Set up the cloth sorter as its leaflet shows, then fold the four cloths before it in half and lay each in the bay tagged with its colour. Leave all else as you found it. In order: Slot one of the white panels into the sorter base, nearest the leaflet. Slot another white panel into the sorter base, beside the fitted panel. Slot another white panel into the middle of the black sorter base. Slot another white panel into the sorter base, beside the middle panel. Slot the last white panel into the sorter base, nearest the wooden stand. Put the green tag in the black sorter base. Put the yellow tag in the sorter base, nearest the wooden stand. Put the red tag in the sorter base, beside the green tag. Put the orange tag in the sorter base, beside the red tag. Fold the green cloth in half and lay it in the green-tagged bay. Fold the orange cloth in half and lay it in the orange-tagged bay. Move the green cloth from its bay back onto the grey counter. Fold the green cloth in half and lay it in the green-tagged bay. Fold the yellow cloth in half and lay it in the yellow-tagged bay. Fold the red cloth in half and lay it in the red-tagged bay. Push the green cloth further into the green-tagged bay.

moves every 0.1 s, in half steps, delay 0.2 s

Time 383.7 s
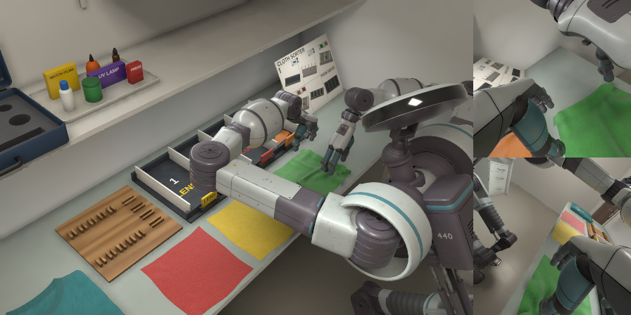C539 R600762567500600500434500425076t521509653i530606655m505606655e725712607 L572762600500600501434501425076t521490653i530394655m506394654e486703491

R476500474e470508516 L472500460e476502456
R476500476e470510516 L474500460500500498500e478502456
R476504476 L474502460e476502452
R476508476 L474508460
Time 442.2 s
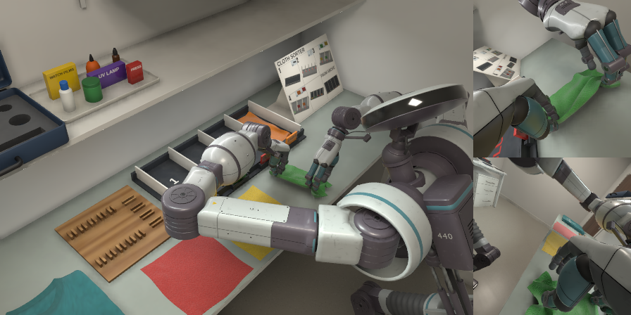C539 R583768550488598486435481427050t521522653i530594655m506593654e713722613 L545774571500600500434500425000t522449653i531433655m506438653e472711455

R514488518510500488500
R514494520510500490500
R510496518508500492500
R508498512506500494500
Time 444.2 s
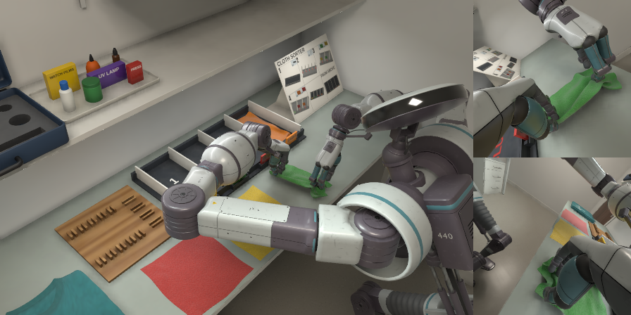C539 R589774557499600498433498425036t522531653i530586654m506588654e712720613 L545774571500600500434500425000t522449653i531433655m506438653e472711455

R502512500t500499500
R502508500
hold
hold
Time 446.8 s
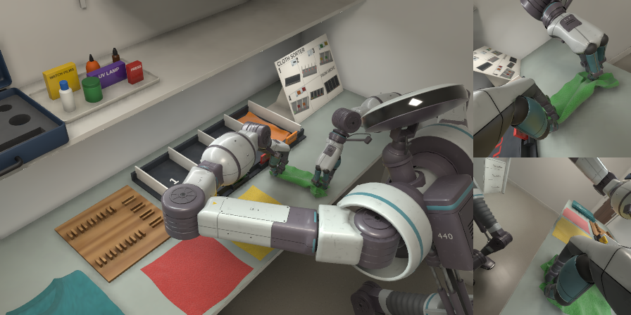C539 R590778557498600499434498425004t521538653i530560654m506564654e713721612 L545774571500600500434500425000t522449653i531433655m506438653e472711455

R500498500
R500496502t504521493m500494498
R502492502
R502486502t504522492
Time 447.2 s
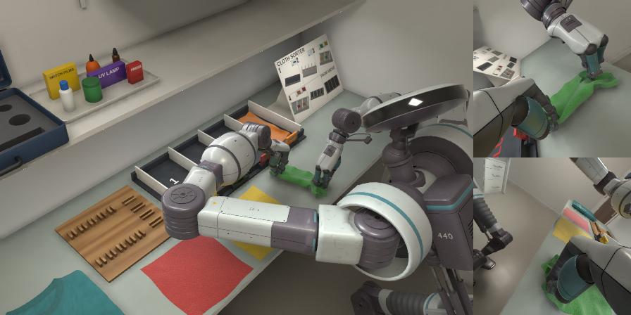C539 R590778557499600499433498425000t520545652i526558653m506560653e713721612 L545774571500600500434500425000t522449653i531433655m506438653e472711455

R502482504t504523492m501494497
R502478506
R502476506
R504474504
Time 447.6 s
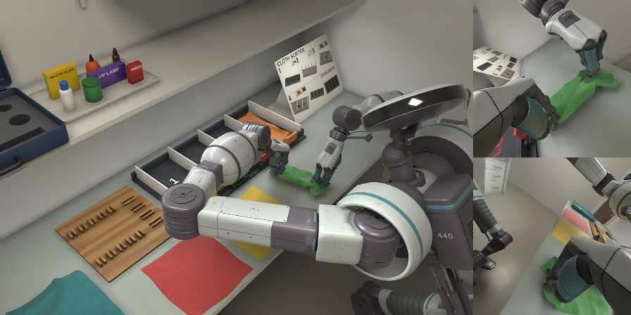C539 R590775558499600499434498425000t520545652i526558653m506559653e714720612 L545774571500600500434500425000t522449653i531433655m506438653e472711455

R504476504
R504476506
R502476506
R500480504
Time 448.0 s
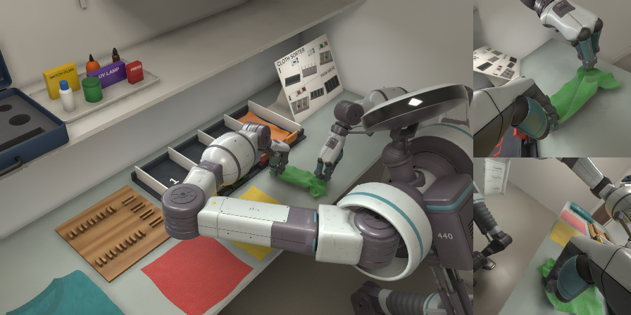C539 R591770559498600499433498425000t520545652i526558653m506559653e715718612 L545774571500600500434500425000t522449653i531433655m506438653e472711455

R502484502
R502488502
R500492502
hold
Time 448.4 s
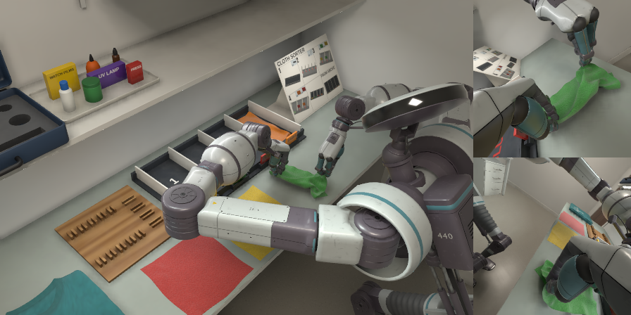C539 R591765560498600499433498425000t520545652i526558653m506559653e715717612 L545774571500600500434500425000t522449653i531433655m506438653e472711455

hold
R500500500
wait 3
R498496498 L500498500
R496490496 L502496500
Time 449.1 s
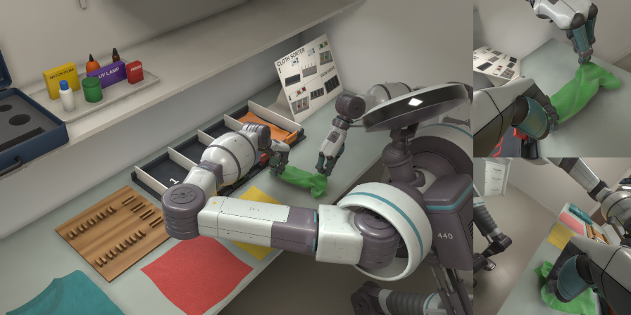C539 R591764560499600499433498425000t520545652i526558653m506559653e715716612 L545774571500600500434500425000t522449653i531433655m506438653e472711455

R492484492 L502494500
R488480490 L502492502
R486474488 L502488502
R486470488 L502486502
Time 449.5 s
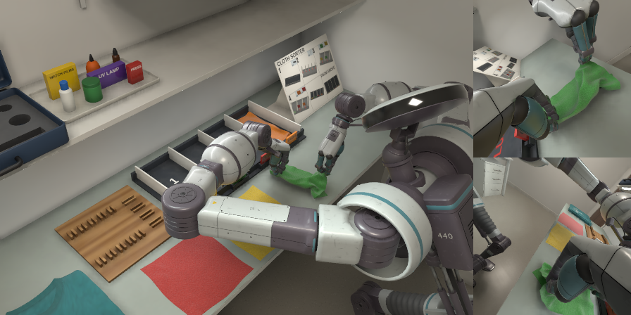C539 R590762559498600499434498425000t520545652i526558653m506559653e714716613 L545773571500600500434500425000t522449653i531433655m506438653e472711455

R484468486 L502484502
R484468486e476492514 L504482502
R486468488 L504478502
R486466488 L504476504
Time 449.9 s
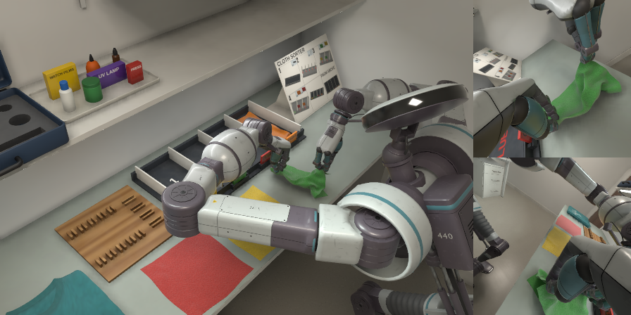C539 R587755556499600499433498425000t520545652i526558653m506559653e709717615 L546770571501600500434500425000t522449653i531433655m506438653e472709455

R488464490498500502500 L504474504502500500500e500484502
R490464490 L504474506502500498500e500484502
R490464492 L504470506
R490464492 L504466506502500498500
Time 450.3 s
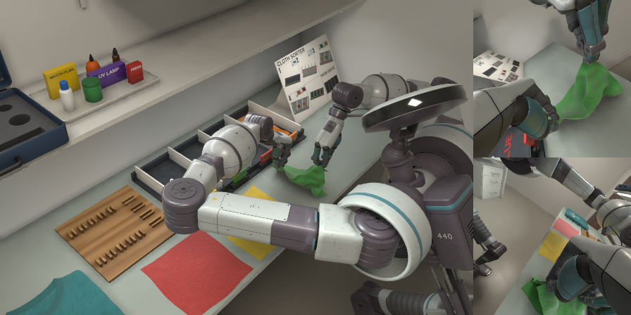C539 R585748553498600498433497425000t520545652i526558653m506559653e704715617 L547765572501600501434501425000t522449653i531433655m506438653e472707456

R492464494498500500500 L504466506
R492464492 L506466506502500498500
R492464492498500502500 L506466506
R492464492 L506466506502500498500
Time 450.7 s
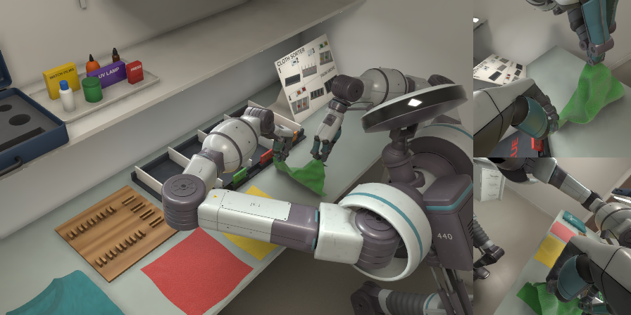C539 R583740552498600497434496425000t520545652i526558653m506559653e699714619 L547758574502600502434502425000t522449653i531433655m506438653e472704457

R494468494 L504470506e502482504
R494474494 L504474504
R496480496498500500500 L504480504
R498486498 L502488502500500498500
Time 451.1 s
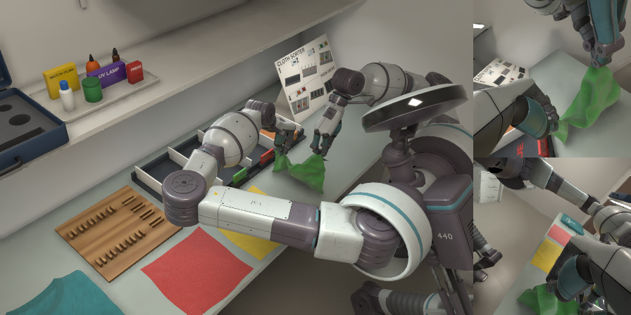C539 R581733550497600497434496425000t520545652i526558653m506559653e696712620 L549751575503600503434504425000t522449653i531433655m506438653e472702457

R498492500 L500494502
hold
hold
hold
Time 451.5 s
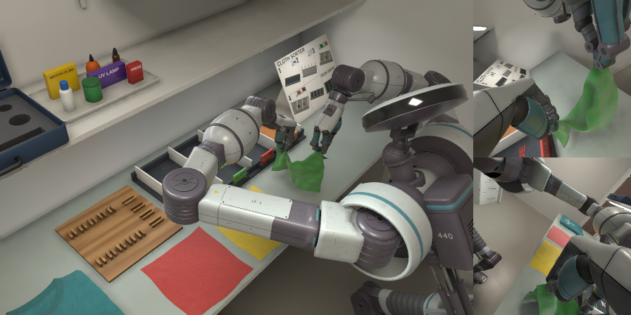C539 R581731550497600496434495425000t520545652i526558653m506559653e694711621 L549749575504600503434505425000t522449653i531433655m506438653e472700458

hold
hold
hold
hold
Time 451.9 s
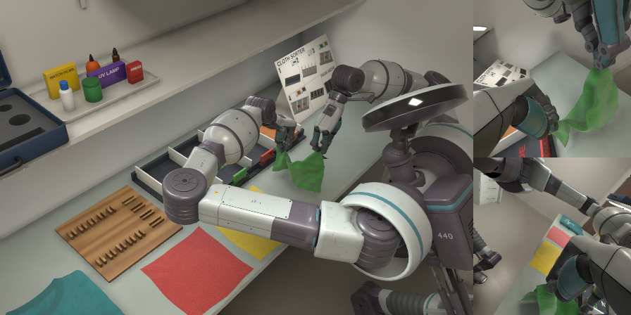C539 R581731550497600496434495425000t520545652i526558653m506559653e694711621 L549749575504600503434505425000t522449653i531433655m506438653e472700458

hold
hold
hold
hold
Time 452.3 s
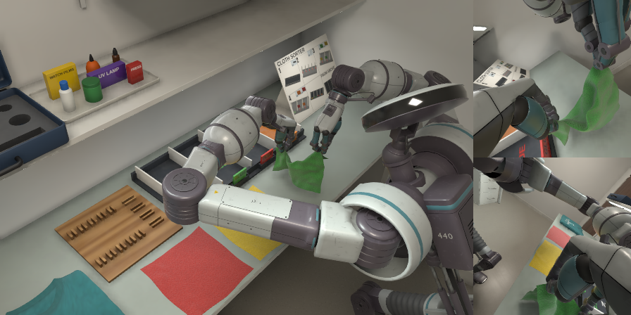C539 R581731550497600496434495425000t520545652i526558653m506559653e694711621 L549749575504600503434505425000t522449653i531433655m506438653e472700458

R496494500500500502500 L496494502504500498500
R490488500500500506500 L490490502506500498500
R484482500500500508500 L484484502506500496500
R480476500500500510500e498492504 L482478502508500494500
R476470500500502514500 L476474504512498490500
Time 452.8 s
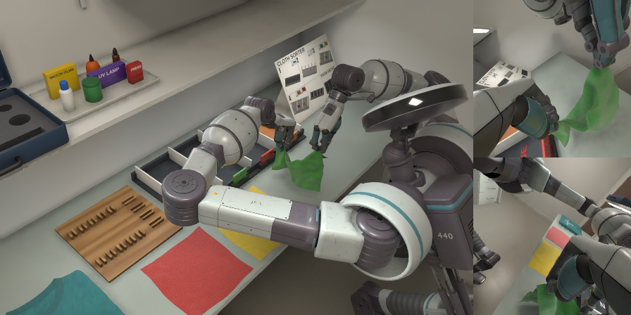C539 R580729550495600496434494425000t520545652i526558653m506559653e694711621 L548748576504600505434507425000t522449653i531433655m506438653e472701457

R472468498500502516500 L470470504514498490500e492514464
R468468500500502516500 L468470506514500490500e494512468
R466470504500500516500 L466472510512500490500
R464476510498502514500 L464482514510500492500
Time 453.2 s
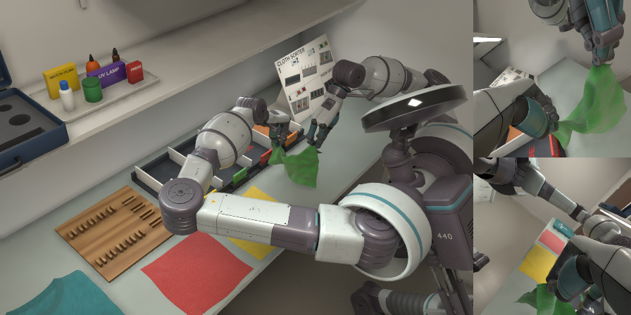C539 R574723549486599496434487426000t520545652i526558653m506559653e692709621 L543742577510599513435516426000t522449653i531433655m506438653e471704451

R460482516498502514500 L460484520508500494500
R460488518500502512500 L460490522506500496500
R460490520502502512500 L460492524
R458494522502502510500 L460498524502500500500e502504510
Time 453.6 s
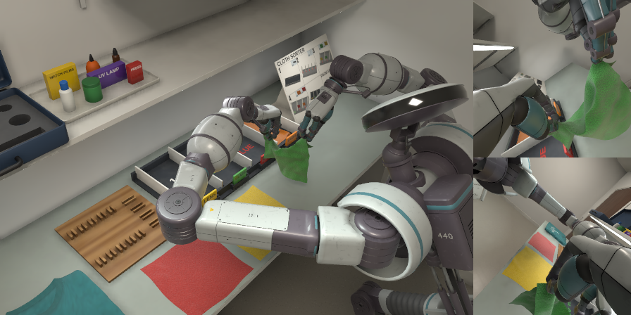C539 R566718551476597495435480427000t520545652i526558653m506559653e689709622 L536738580515597521436526428000t522449653i531433655m506438653e470707447

R460498524502502510500 L460500524e502502512
R460500524500502510500 L460500526502498500500e502502512
R460498524500502510500 L460502526e504506516
R460498526502504508500 L460500526e504506516
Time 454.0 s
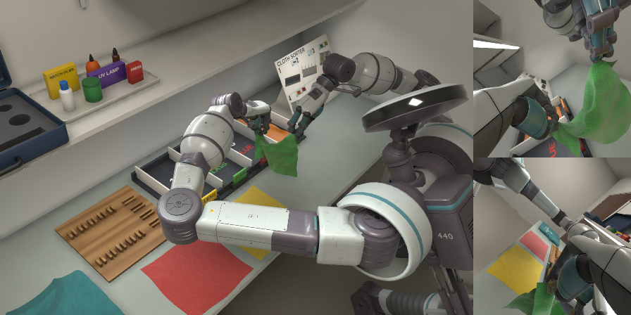C539 R557716555469595496435476428000t520545652i526558653m506559653e684711623 L527736584516596523436528428000t522449653i531433655m506438653e471709449

R460500524502504508500 L460502526e504504518
R458500524502502508500 L460502526e504504518
R458498524500502510500 L460500526e504504518
R460498524500502510500 L460500526e504502516
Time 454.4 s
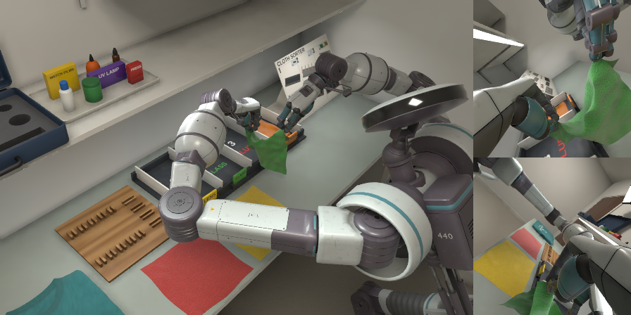C539 R548716560463593497436472429000t520545652i526558653m506559653e679713624 L519737590516596523437528428000t522449653i531433655m506438653e471710452

R460500524502502510500 L460500526502500500500
R460498526502502508500e480504502 L460500526
R460500524502502508500e480504502 L460502524
R460500524502504510500e478506500 L460502526
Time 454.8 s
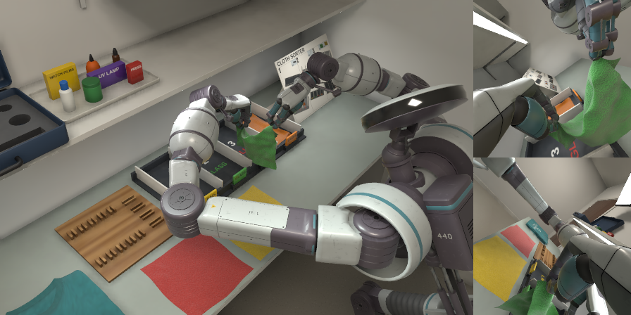C539 R539716565457590498437468429000t520545652i526558653m506559653e675716624 L510737595517596524437529428000t522449653i531433655m506438653e472711456

R460500524502504510500e478510500 L460502526
R460498524500502510500e476510500 L460500526502498502500
R460500526500502508500e480510502 L460500526
R460500526502502508500 L460502524
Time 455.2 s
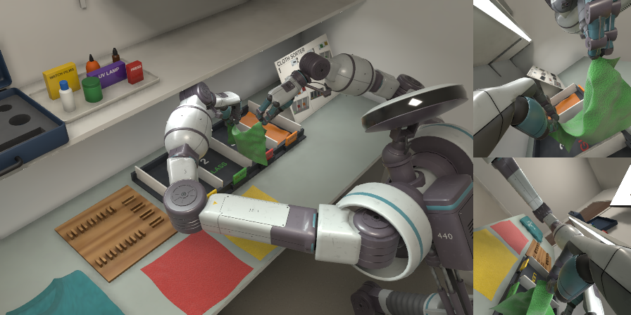C539 R530715570452588499437465430000t520545652i526558653m506559653e670717624 L501737600517596524437529428000t522449653i531433655m506438653e473712461

R458498524502502510500 L460500526
R460500522500502508500 L460502526
R462504524500502508500 L460504528500500502500e512492532
R464514524500502506500 L464510528498500504500
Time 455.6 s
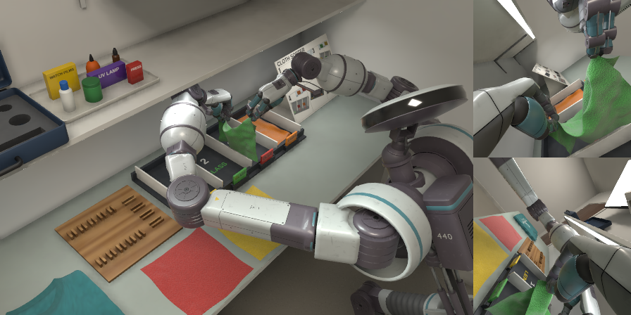C539 R521715575447585500439462431000t520545652i526558653m506559653e664719624 L492737605516596525437529428000t522449653i531433655m506438653e475713467

R470528524498500504500 L466514528496500506500
R474536522496500502500 L472520528494500506500
R478538520496500500500 L474522530494498506500
R482534516496498498500 L476520526494498506500
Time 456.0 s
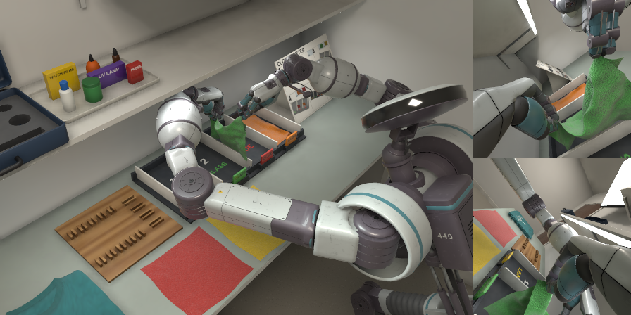C539 R513718580444583500440459432000t520545652i526558653m506559653e660723624 L484739611515596523436527428000t522449653i531433655m506438653e478712474

R484528514e492512498 L480516522496500506500
R488522510498500500500e494506498 L484510514498500506500
R490516506 L490508510498500504500
hold
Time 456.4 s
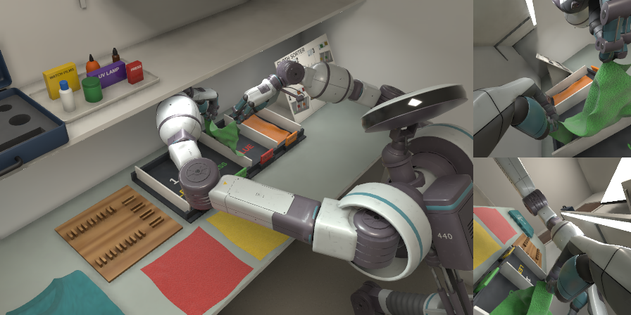C539 R508725584444583497440457432000t520545652i526558653m506559653e657727623 L479744616511597519435522427000t522449653i531433655m506438653e482711483

L500502502
L500500500500500502500
hold
hold
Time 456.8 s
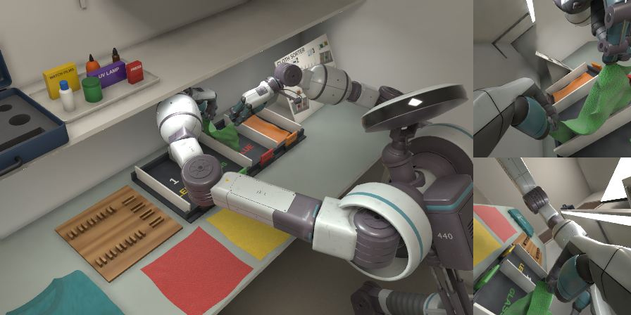C539 R507727584444583496440457433000t520545652i526558653m506559653e657728623 L477745617510598518435520427000t522449653i531433655m506438653e483710485

hold
hold
hold
hold
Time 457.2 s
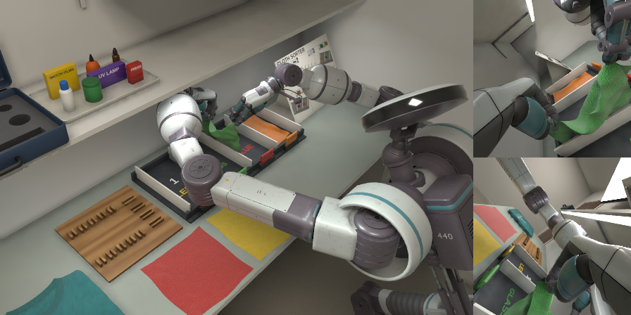C539 R507727584444583496440457433000t520545652i526558653m506559653e657728623 L477745617509598518435520427000t522449653i531433655m506438653e483710485

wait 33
R496500496 L496500496
R492500492 L492500492498500500500
R486500486 L488500486
R480500480 L484500482498500502500
R476500474 L480500478498500502500e490490482
R472500470 L476500476496500502500
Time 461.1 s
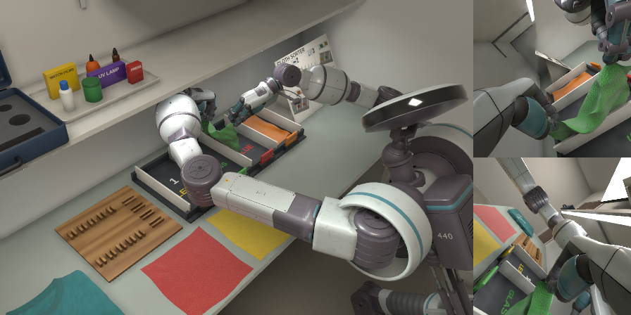C539 R506727583444583496440457433000t520545652i526558653m506559653e655728623 L476745616509598517435519427000t522449653i531433655m506438653e482710484

R472500470 L474500472496500504500
R472498470e470494498 L476500474
R472498470e470492498 L476498474498500502500
R472498470e468494498 L476500472496500502500
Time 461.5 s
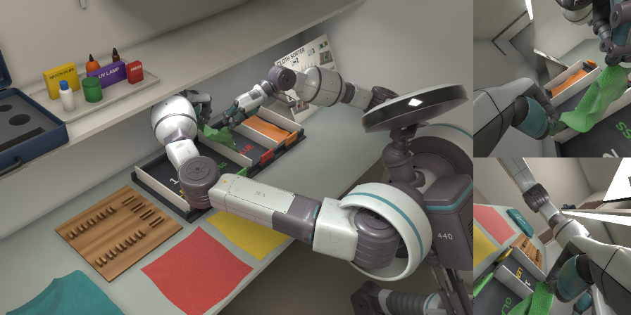C539 R500727577444583496440457433000t520545652i526558653m506559653e648728622 L471745610507599515434516426000t522449653i531433655m506438653e480709480

R470500468e466498496 L476500472496500504500
R472500470e468498496 L476500474496500504500
R474500472e470496496 L478500476496500504500
R480502480e476498496 L484506480494500504500
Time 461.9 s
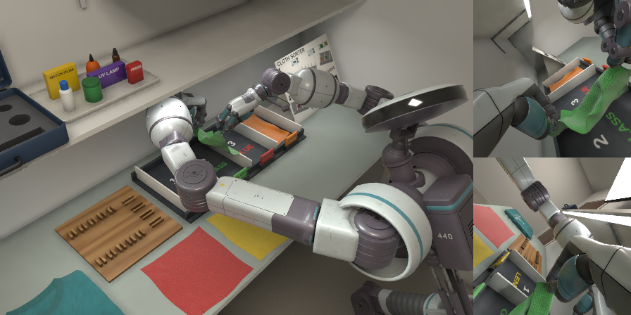C539 R494727570444583496440457433000t520545652i526558653m506559653e642727621 L466745604505599513434513426000t522449653i531433655m506438653e479708476

R496500500498498500500e494498498 L496506494494500504500
R516502520498498498500e516502502 L510510510494500504500
R528504532m501493497 L520512520496500504500
R530504532500500498500 L524510522496500504500
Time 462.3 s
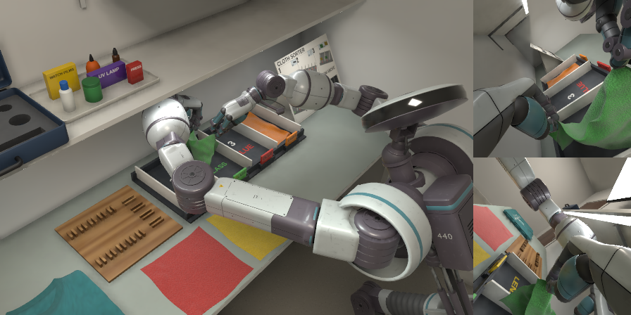C539 R490727566445583496440457432000t520545652i526558653m506559653e637726620 L463745600503599510434509425000t522449653i531433655m506438653e478707474

R530504530 L520510518496500504500
R528504530500498496500 L520510518496500504500
R526504530 L520510520498500504500
R526504532 L520510520498500504500
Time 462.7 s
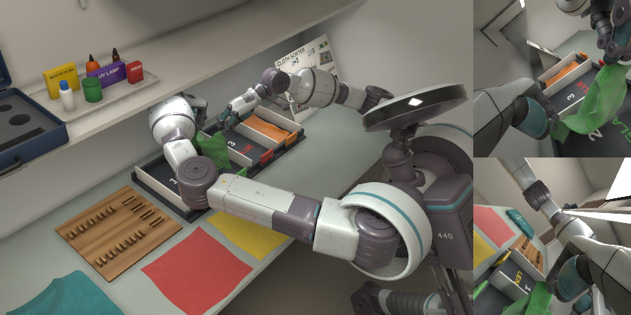C539 R496728573446584495440457432000t520545652i526558653m507559654e644727621 L467748604500600507434505425000t522449653i531433655m506438653e480706479

R524504526500500498500e526496504 L518510518496500504500
R522502522 L516508516
R516502516500500498500 L512506510e504490510
R510502512 L506504506e502492504
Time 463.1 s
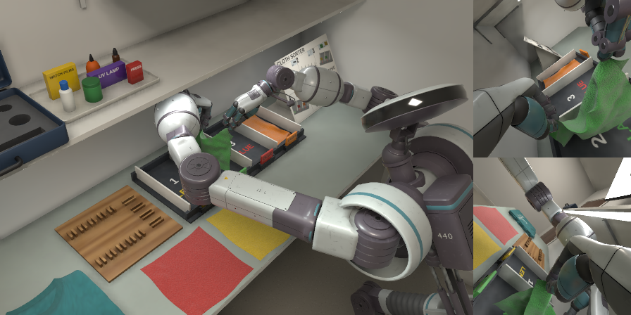C539 R502729579447585495440458432000t520545652i526558653m507559654e649728622 L471750608497600504434501425000t522449653i531433655m506438653e482706483

R504500506500500498500 L504500504500500502500e502498504
Le502504502
L500500500
hold
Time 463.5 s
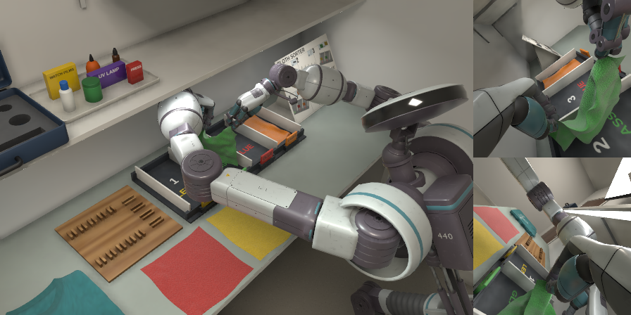C539 R504729582448585495439459432000t520545652i526558653m507559654e652727622 L472751610496600503434500425000t522449653i531433655m506438653e482705484

hold
hold
hold
hold
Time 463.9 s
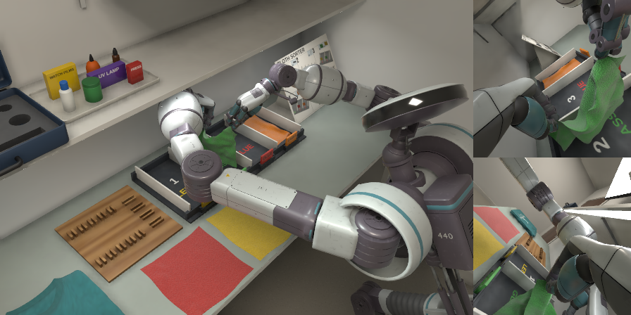C539 R504729582448585495439459432000t520545652i526558653m507559654e652727622 L472751610496600503434500425000t522449653i531433655m506438653e482706484

hold
hold
hold
hold
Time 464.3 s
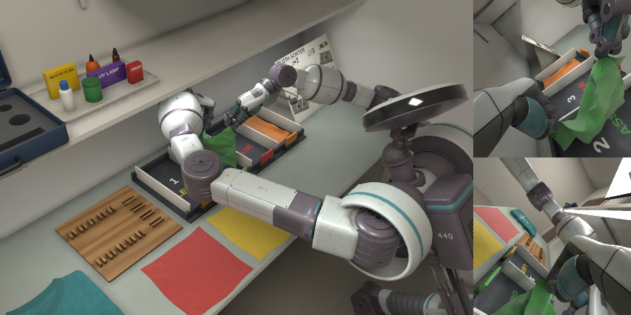C539 R504729582448585495439459432000t520545652i526558653m507559654e652727622 L472751610496600503434500425000t522449653i531433655m506438653e482706484

hold
hold
hold
hold
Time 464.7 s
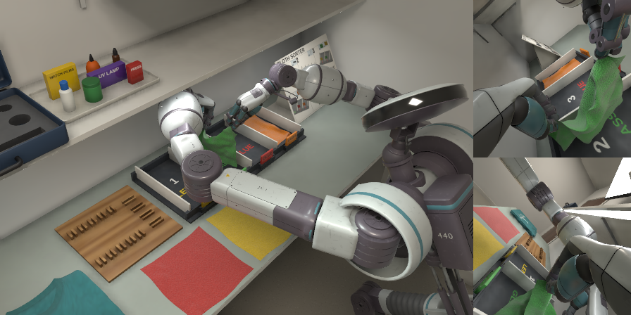C539 R504729582448585495439459432000t520545652i526558653m507559654e652727622 L472751610496600503434500425000t522449653i531433655m506438653e482706484

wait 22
R502502502 L504500504
R504504504500498498500 L508502508
R506504506500498494500 L512504514
R504506506500498494500 L516504516
R506508506500498492500 L520504520
